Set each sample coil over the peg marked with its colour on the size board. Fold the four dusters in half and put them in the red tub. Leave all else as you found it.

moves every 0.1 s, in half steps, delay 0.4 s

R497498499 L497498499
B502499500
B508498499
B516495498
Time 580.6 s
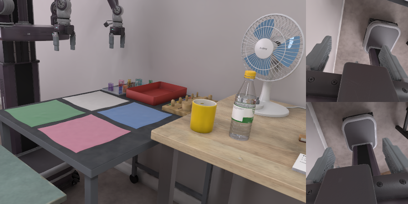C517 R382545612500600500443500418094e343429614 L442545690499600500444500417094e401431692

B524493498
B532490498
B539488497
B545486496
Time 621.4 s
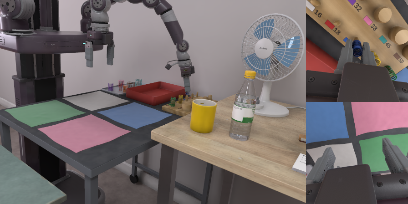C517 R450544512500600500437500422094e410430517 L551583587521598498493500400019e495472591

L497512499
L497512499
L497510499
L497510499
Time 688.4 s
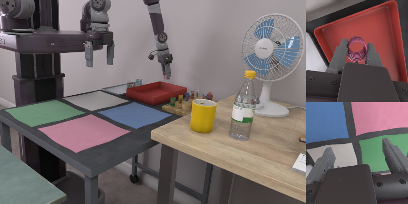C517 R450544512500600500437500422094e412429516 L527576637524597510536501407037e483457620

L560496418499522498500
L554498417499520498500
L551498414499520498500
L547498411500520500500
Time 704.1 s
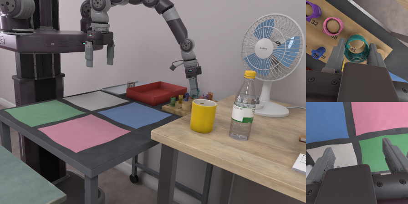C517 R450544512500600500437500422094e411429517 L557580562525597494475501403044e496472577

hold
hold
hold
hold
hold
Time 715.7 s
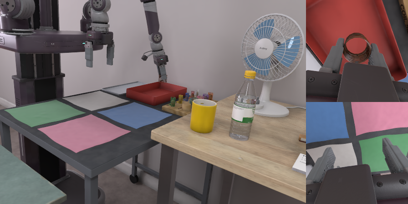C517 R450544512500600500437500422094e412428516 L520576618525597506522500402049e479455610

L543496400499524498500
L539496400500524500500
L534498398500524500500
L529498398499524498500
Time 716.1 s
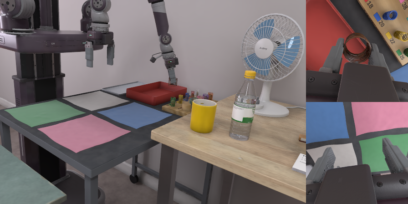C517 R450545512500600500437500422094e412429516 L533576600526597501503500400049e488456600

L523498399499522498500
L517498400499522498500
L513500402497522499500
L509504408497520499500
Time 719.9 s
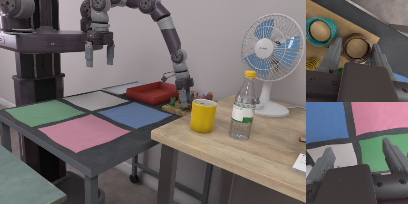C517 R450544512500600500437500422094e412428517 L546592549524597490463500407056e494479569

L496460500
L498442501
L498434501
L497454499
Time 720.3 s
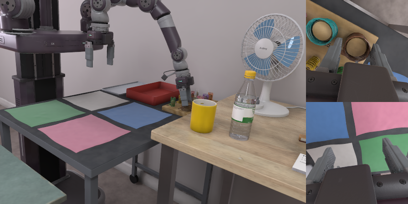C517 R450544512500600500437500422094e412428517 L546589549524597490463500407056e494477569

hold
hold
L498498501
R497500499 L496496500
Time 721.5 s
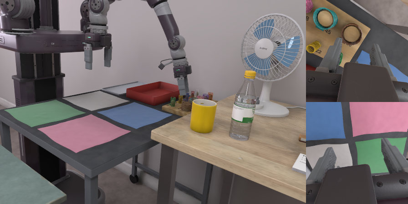C517 R449547509499600500445500416086e412429515 L541577546524597493471500404056e489465568

R478524464500466500500 L431502465499472507500
R479526463500466500496 L431502465499474507500
R479526463499466498500 L431502465499474507500
R479524463497468499496 L431504465499472507497
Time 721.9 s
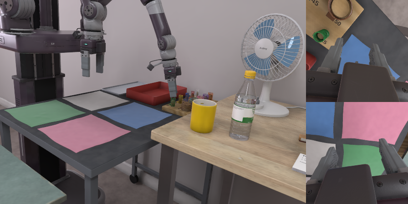C517 R445552502500600501466500406078e414432510 L527577539521598498489501401053e483463561

R480524465498468501500 L431502465498472505500
R480526465500466500496 L431502465498474505500
R479524463500466500500 L431502465496474506500
R479524463498468501496 L431502465496472506500
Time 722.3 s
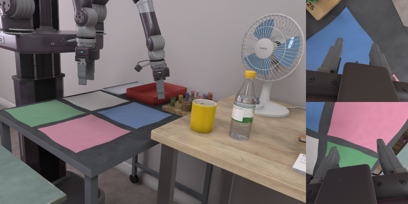C517 R441558493500600501492501400070e415436503 L512578531517599502510500401052e475462554

R480524465497468499500 L431502465497472508500
R478526466499466498496 L431502465497474508497
R480526465500466500500 L433502464496474506500
R480524465498466501496 L433502464496474506500
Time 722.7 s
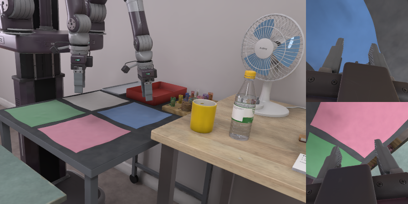C517 R436564485499600501517501402062e416440496 L497579523512599504530500405050e468461548

R480524465497468499500 L433502464496474506500
R480526465499468498496 L431502465495472507500
R480526465500468500500 L431502465494472505500
R480528465500466500496 L433504464496474504500
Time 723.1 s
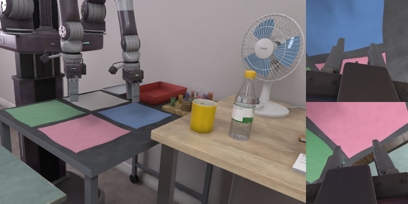C517 R432570477500600501542501409054e416445489 L483579515507600505549500413047e460461543

R481532467498468501500 L435510465496474506497
R482536469497472499500 L441518467494476505497
R489542479499480498500 L460530478495484503500
R495546489500488500500 L477540489497492504500
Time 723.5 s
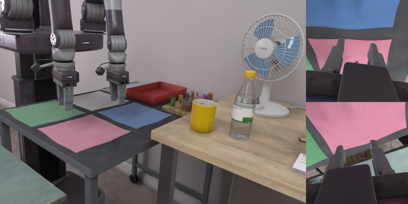C517 R428577469500600501563501423046e415450481 L468580508504600503566500425047e452462538

R498538496 L491536496499496503500
R499524503 L500524500
R500510504 L501512502
R499502503
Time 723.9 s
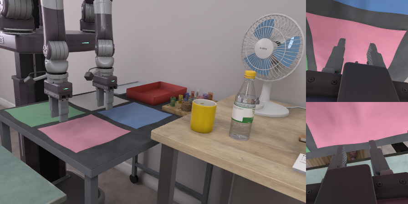C517 R425586463500600501577501436046e414458474 L457586502501600501577500436044e446466534

hold
hold
hold
hold
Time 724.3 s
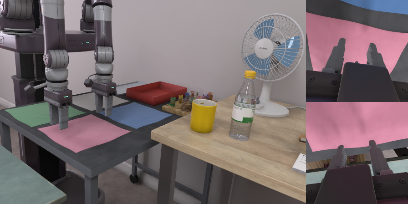C517 R425591463500600501577501437046e415464472 L457591501500600501577501437044e446471532

R500496504 L500498504
R500494504
L502498504
hold
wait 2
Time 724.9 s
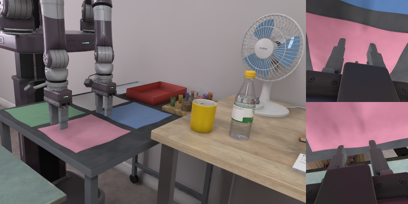C517 R425591463500600501577500437046e415464472 L457591501500600501577501436044e446471532

R502510504 L500510504
R504522504 L501522506
R505528502 L503528505
R504528503 L504528504
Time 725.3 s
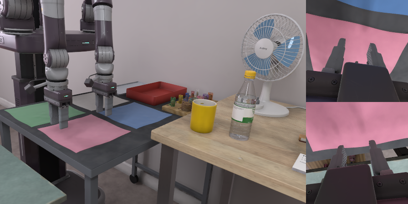C517 R425590463500600501577500437046e415464472 L457591501500600501577501436044e446471532

R502526504 L502526504
R502522504 L499522503
R499518503 L499516503
R499514503 L500514504
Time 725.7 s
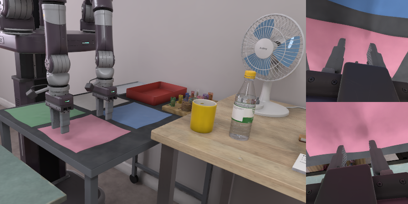C517 R426596463500600501577501437046e417468472 L457596502500600501577501436044e447475531

R501510502 L501510502
R501506502 L499506503
R499502503 L499502503
R499498503500500500497
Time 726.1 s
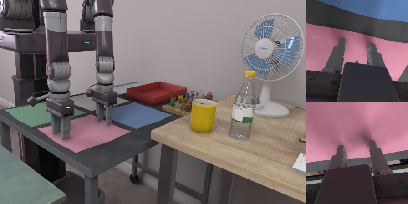C517 R426601463500600501577501437046e418473471 L457601502500600501577501436044e447480530

hold
hold
hold
hold
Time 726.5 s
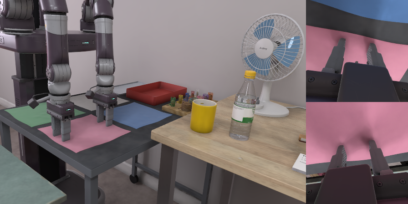C517 R426602463500600500577500437045e418475471 L458602502500600501577501436044e447481530

R499500503 L499500503
R499502503499500498496 L499502503498500501495
hold
R498502501500500500500
R500502500
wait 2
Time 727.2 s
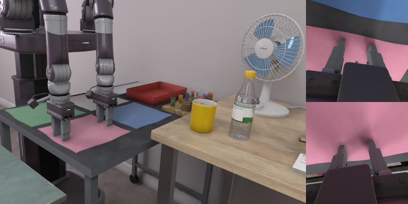C517 R426602463500600500577500437040e418475471 L458602502500600501577501436040e448481530

R500502500500500500494 L501502502500500500494
hold
L499502503499500498497
hold
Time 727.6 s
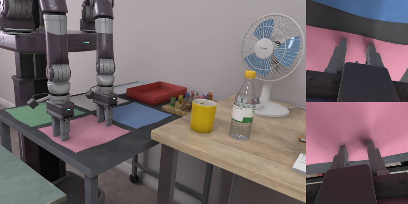C517 R426602463500600500577500437039e418475471 L458602502500600500577500436039e448481530

L499502503500500500500
hold
R501502502500500500493 L499502503500500500496
hold
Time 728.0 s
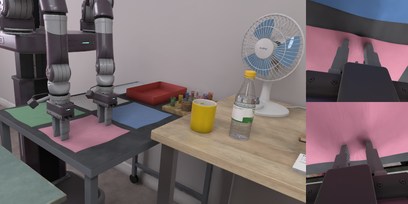C517 R426602463500600500577500437034e418475471 L458602502500600500577500436031e448481530

L498502501500500500497
hold
L499502503
hold
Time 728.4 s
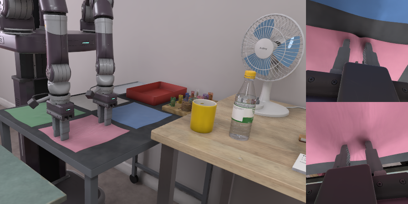C517 R426602463500600500577500437027e418475471 L458602502500600500577500437028e448481530

R498502501500500500494 L499502503500500500496
hold
L499502503500500500497
hold
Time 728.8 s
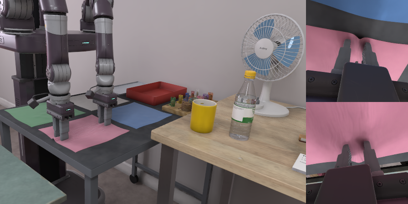C517 R426602463500600500577500437027e418475471 L458602502500600500577500437026e447481530

R499502503500500500493 L499502503500500500496
hold
L499502503500500500497
hold
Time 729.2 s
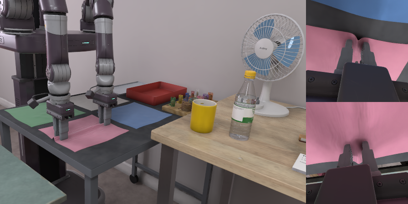C517 R426602463500600500577500437022e418475471 L458602502500600500577500437020e447481530

R500502500500500500492 L498502505501500502493
R500502500500500500492 L498502505501500502493
L500502504500500500495
hold
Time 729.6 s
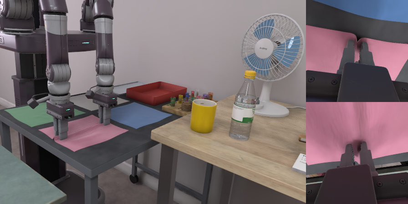C517 R426602463500600500577500437016e418475471 L458602502500600500577500437014e447481530

hold
hold
hold
hold
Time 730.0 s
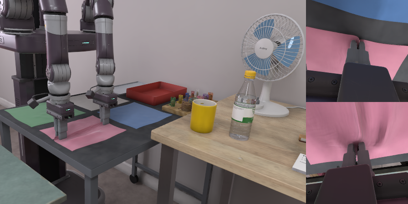C517 R426602463500600500578500437009e418475471 L458602502500600500577500437002e448481530

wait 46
R500494500 L499494503
R500486500 L498486505
R499476503500500500495 L499476503
R499464503 L499466503
R497454504 L497456504
R497448504 L499448503
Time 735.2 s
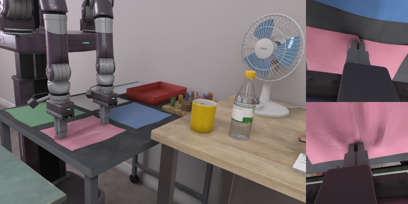C517 R426601463500600501578500437005e418475471 L458601502500600500577500437002e448481530

R499446503 L501444502
R501446502 L501444502
R501444502 L499444503
R499444503 L499444503
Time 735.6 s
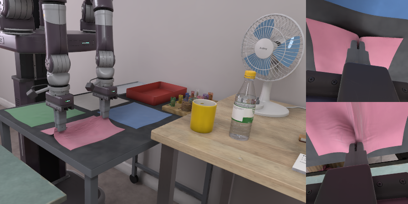C517 R426593463500600500578500437003e417468472 L457593502500600500577500437002e447474531

R497444504 L499444503
R499444503 L499444503
R499444503 L499444503
R499446503 L499446503
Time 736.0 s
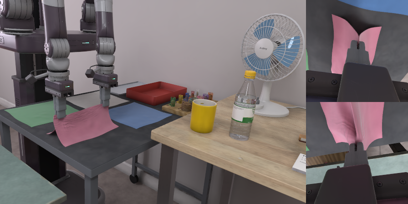C517 R426581463500600500578500437003e414457475 L458581502500600500577500437002e446464535

R498452501 L501452502
R500458500 L499458503
R499466503 L499466503
R499474503 L499476503
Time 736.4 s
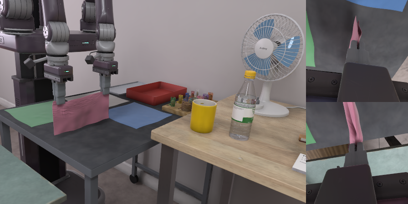C517 R426569463500600501578500437003e410446479 L457569502500600500577500437002e444454539

R501486502498500501500 L499488503
L501494502
hold
hold
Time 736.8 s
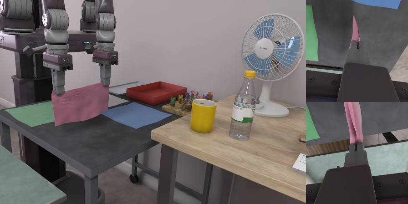C517 R426560463500600501578500437003e406439483 L457560502500600500577500437002e443448542

hold
hold
R496498502
hold
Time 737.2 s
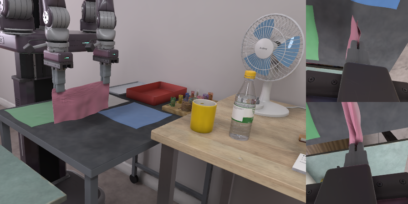C517 R426560463500600500578500437003e405438484 L458559502500600500577500437002e443447543

hold
hold
hold
hold
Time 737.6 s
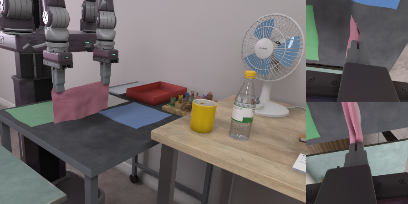C517 R426560463500600500578500437003e405438483 L458559502500600500577500437002e443447543

hold
hold
hold
hold
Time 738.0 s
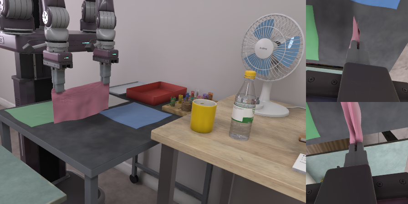C517 R426560463500600500578500437003e405438483 L458560502500600500577500437002e443447543

hold
hold
hold
hold
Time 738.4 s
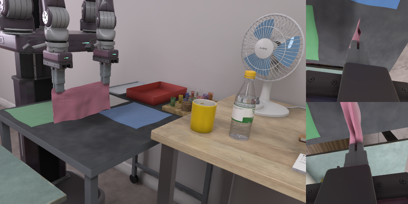C517 R426560463500600500578500437003e405438483 L458560502500600500577500437002e443447543

hold
hold
hold
hold
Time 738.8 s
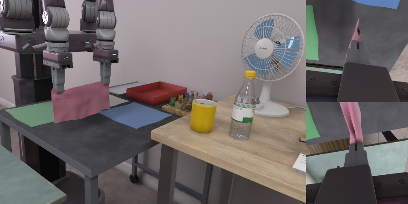C517 R426560463500600500578500437003e405438483 L458560502500600500577500437002e443447543

hold
B498505500
B493514500
L501498506500500500500 B488524500
B483534500
B478543500
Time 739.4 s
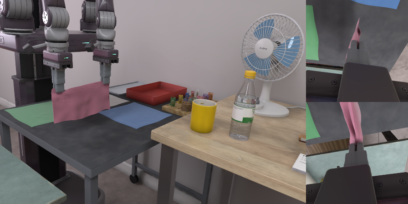C517 R426560463500600500578500437003e405438483 L458560502500600500577500437002e443447543

B475549500
B473554499
B472557499
B472557500
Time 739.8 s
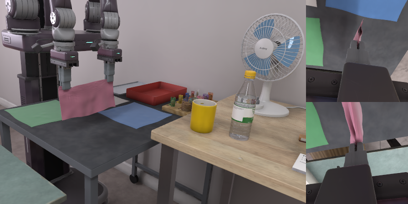C517 R428560476500600500578500437003e408438495 L460560515500600500577500437002e445447554

B472556500
B473553500
B476547500
B480541500
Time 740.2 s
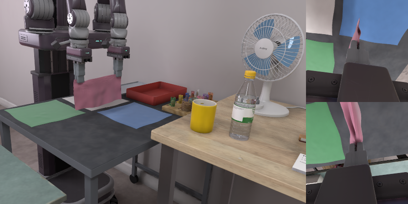C517 R434560503500600500577500437003e413438520 L466560542500600500577500436002e451447579

B484532500
B489522500
B494512500
hold
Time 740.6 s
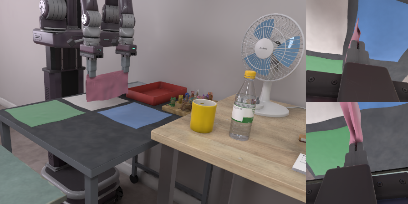C517 R439559528500600500577500437003e418438545 L471559567500600500577500436002e456447604

hold
hold
hold
hold
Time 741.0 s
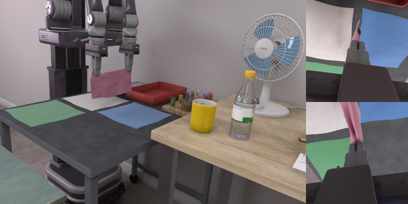C517 R441559537500600500577500437003e420438557 L473559576500600500577500437002e458447616

hold
hold
hold
hold
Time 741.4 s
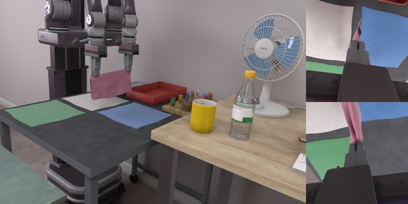C517 R441560536500600500577500437003e420438557 L473560575500600500577500436002e458447616

hold
hold
R502494508 L502494508
R505492513 L505492513
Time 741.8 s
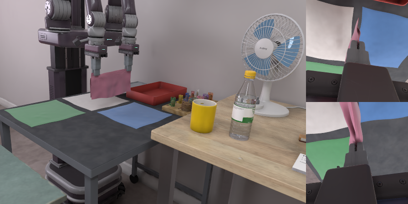C517 R441560536500600500577500437003e420438557 L473560575500600500577500436002e458447616

R510488520 L508490521
R513484525 L513486525
R516484532 L516484532
R522484538 L520484539
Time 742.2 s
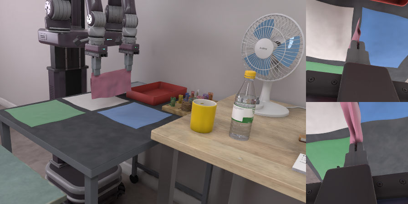C517 R441559537500600500577500437003e420438557 L473559576500600500577500437002e458447616

R525486546 L523488546
R529490553 L529492553
R532494560 L533494562
R535496565 L535496565
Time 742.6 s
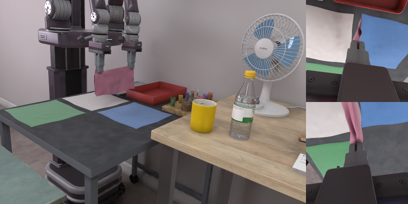C517 R444556543500600500577500437003e421436561 L476556582500600500577500436002e460443620

R537496569 L536496567502498499500
R539498568502498499500 L537498569
R539498568 L537498569
R536498567 L536498567
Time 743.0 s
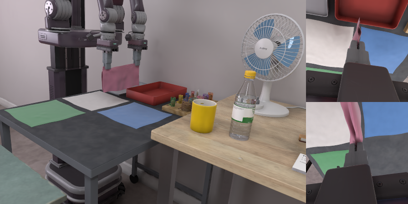C517 R451555554499600500578500437003e425434569 L483555594499600500577500437002e463440627

R536500567 L536498567
R537500569 L536500567
R537498569 L536500567
R538498566 L536498567
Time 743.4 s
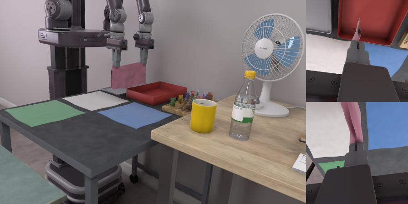C517 R460554569499600500578500437003e429434578 L491554608499600500578500437002e468437635

R535500565 L536498567501498497500
R537500564501498497500 L536498567
R533498562 L533498562
R530498554 L530498554
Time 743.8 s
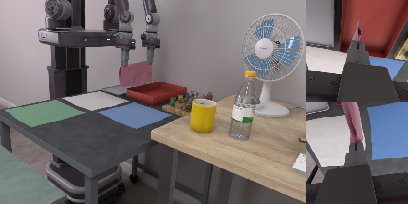C517 R468554584499600500578500437003e434436587 L499555623499600499578500437002e473436642

R525500546 L523498546
R523498540 L520498539
R517498534 L517498534
R514498527500500500500 L514498527502498499500
